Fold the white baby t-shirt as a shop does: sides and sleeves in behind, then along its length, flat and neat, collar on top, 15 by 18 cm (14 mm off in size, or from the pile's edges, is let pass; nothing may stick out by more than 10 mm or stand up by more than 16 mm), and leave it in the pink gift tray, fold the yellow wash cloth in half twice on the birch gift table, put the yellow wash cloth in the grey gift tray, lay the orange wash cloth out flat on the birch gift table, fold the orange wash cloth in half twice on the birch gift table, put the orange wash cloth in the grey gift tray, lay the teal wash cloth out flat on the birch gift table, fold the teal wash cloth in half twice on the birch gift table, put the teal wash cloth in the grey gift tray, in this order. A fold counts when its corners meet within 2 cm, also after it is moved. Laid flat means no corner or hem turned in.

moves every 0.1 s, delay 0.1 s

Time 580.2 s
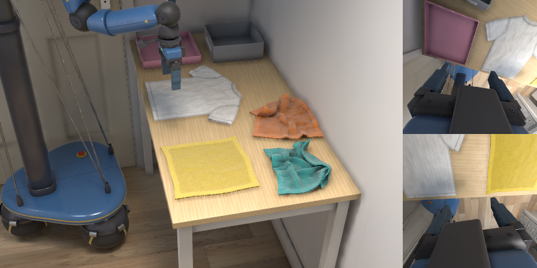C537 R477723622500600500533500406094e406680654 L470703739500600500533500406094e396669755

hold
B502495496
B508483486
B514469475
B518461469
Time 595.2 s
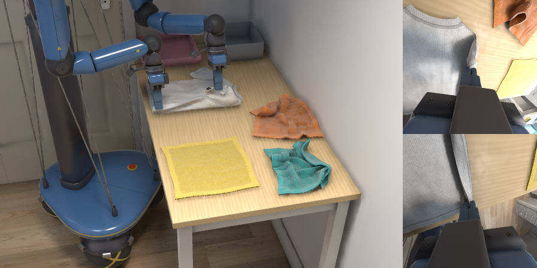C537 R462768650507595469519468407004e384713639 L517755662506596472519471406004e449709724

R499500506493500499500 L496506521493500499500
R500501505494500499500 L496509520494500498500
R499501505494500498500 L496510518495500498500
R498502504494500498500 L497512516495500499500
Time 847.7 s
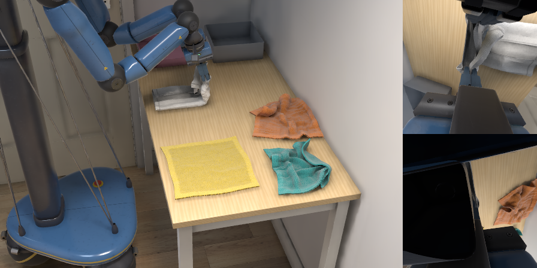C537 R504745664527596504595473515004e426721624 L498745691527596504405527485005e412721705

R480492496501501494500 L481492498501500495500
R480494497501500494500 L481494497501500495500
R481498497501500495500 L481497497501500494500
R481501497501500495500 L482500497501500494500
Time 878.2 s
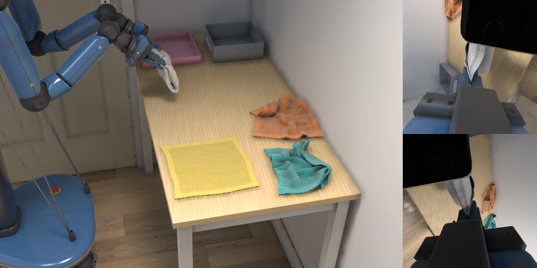C537 R468730662572566521565425511008e368726605 L464730689575566504435575489009e348726699

R508499510500502500500 L510500511500502500500
R508499510500502500500 L511500510500502500500
R508500511500502499500 L511499511500502499500
R508500511500502500500 L510500511500502500500
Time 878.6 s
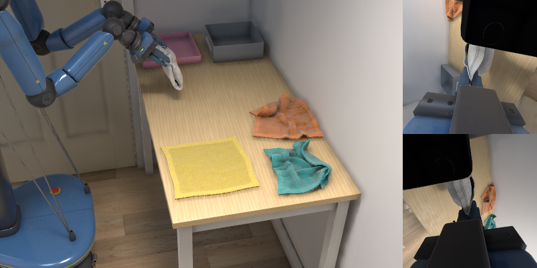C537 R472730667573565519565425509008e372725609 L469730693576565502435575491009e352725700

R508499510500503500500 L510499511500503500500
R509499510 L511499511
R509500511500502500500 L510500511500502500500
R507500510500502500500 L509499509500502500500
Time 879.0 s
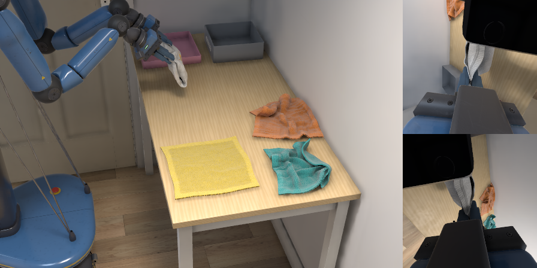C537 R476730672574565516565425507008e377723613 L473730698576565499435575494009e355724701

R506499508500502500500 L508499509500502500500
R505499506 L506500507
R504499504500501500500 L504500504500501500500
R502500502 L502499502
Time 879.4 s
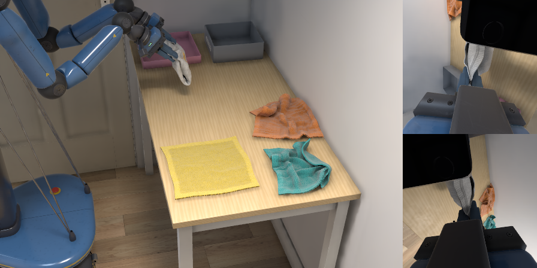C537 R479730675574566514566425505008e380722617 L477730702575566497434575495009e359724702

hold
hold
hold
hold
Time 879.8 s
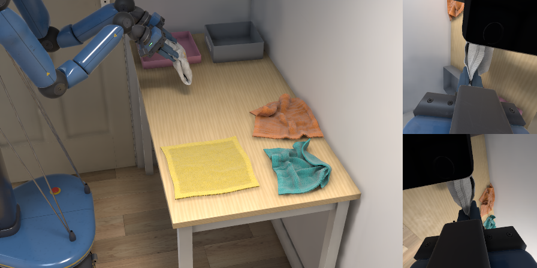C537 R479730675574565514566425505008e380721618 L477730702575566497434575495009e359723702

hold
hold
hold
hold
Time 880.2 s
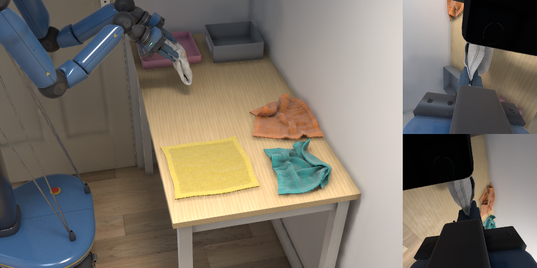C537 R479730675574566514566425505008e380721617 L477730702575566497434575495009e359723702

B503506503
B508518508
R500500502 B514532513
B520543517
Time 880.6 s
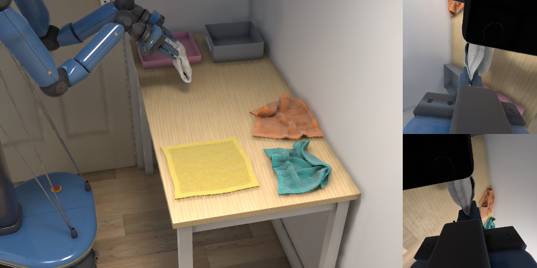C537 R479729681574565516565425505008e381721621 L477729708576565499435575495009e359723706

B523550521
B524553522
B523551522
B521546519
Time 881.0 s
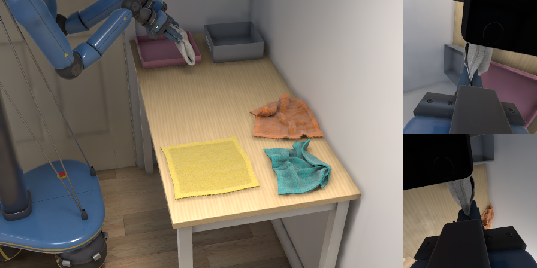C537 R482730717573566519565425510008e387721647 L478730744575566503435575490009e360723730

B517537516
B512526512
B506513507
R500499496501500500500
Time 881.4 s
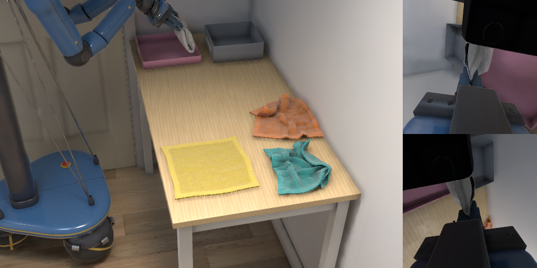C537 R482730740572566522564425513008e391721669 L476730767575566506435575487009e360723750

hold
hold
hold
hold
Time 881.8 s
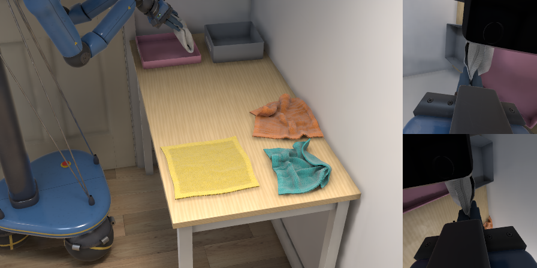C537 R482730738572565523564425512008e391721669 L476730765575565506436575487009e360723751

R500500503
hold
hold
hold
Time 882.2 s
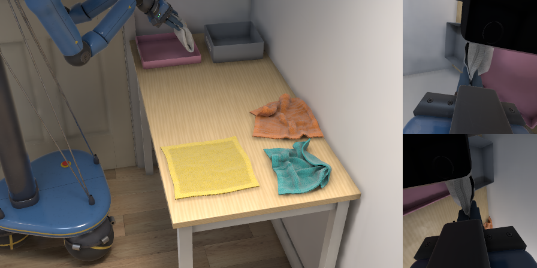C537 R482730740572566523565425513008e391721670 L476730766575566506435575487009e360723751

hold
hold
hold
hold
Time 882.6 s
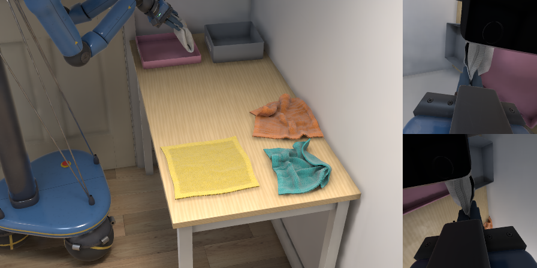C537 R482730739572565523564425513008e391721670 L476730766575566506435575487009e360723751

hold
hold
hold
hold
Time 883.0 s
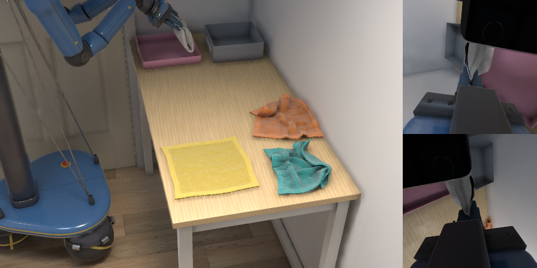C537 R482730739572565523564425513008e391721670 L476730766575566506435575487009e360723751

R499500503 L499500503
R498500506 L498500506
R496499509 L496499508
R495499511 L495499511
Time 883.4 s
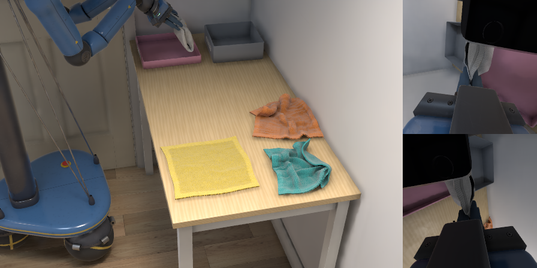C537 R481730741572566523565425513008e391721670 L476730768575566506435575487009e359724752

R495499513 L495499514
R495500514 L495499514
R495500514 L495500514
R495499512 L496500512
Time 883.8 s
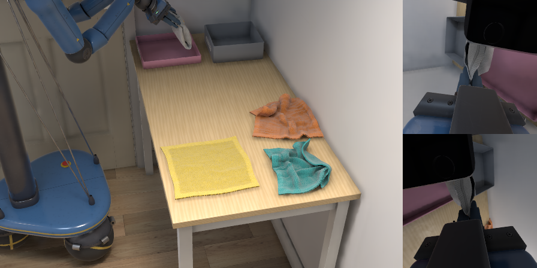C537 R479730748572565523564425513008e392720674 L473730774575566506435575487009e358724753

R496499510 L497499509
R497500507 L498499506
L499500504
hold
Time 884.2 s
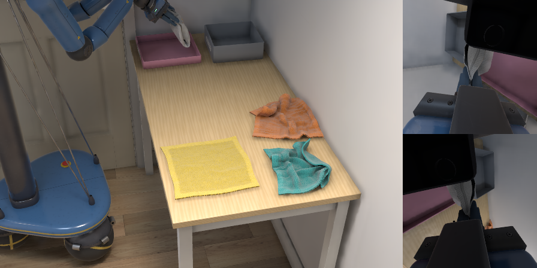C537 R478730751572565523564425513008e392719676 L473730777575566506435575487009e358724754

hold
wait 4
R501502500 L501501500
R503504501 L503504501
R505507502 L505507502
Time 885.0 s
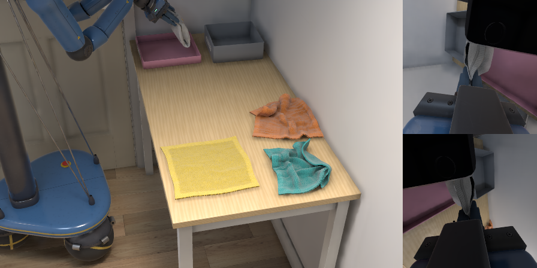C537 R478731751572565523564425513008e392719676 L473730777575566506435575487009e358724754

R506509502 L506510502
R506511501 L505511502
R505512501500500501500 L504512501500500501500
R503512501 L503512501
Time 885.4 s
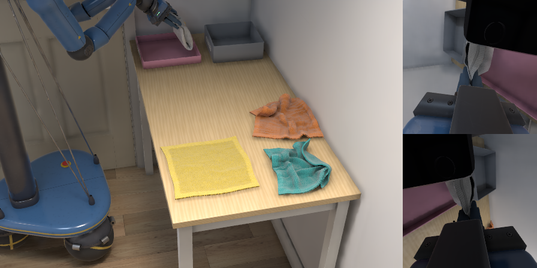C537 R480734752572566523565425513008e393719676 L475734778575566506435575487009e359724754

R501511501 L502512501
R500512501 L501511500
R500511501 L500511500
R498511500 L498511500
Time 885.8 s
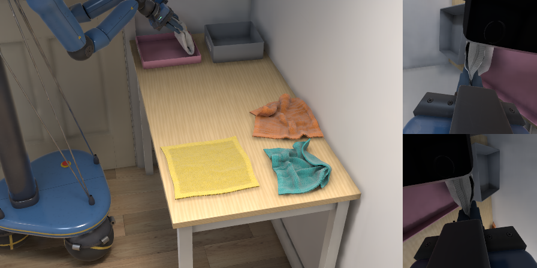C537 R481740752571566523565425513008e393719676 L476740778575566506435575487009e359724754

R496511499500500501500 L496511499
R493511498 L493511498
R491511498 L491510498
R491510498 L490510498
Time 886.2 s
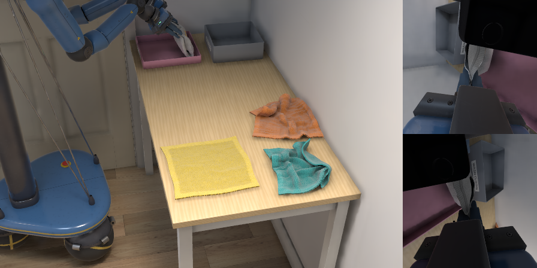C537 R480745752571567523566426513008e392720675 L475745778575566506435575487009e356724753

R491510498 L491510498500500501500
R491510498 L491510498
R491510498 L492510498
R492510498500500501500 L492511498499500501500
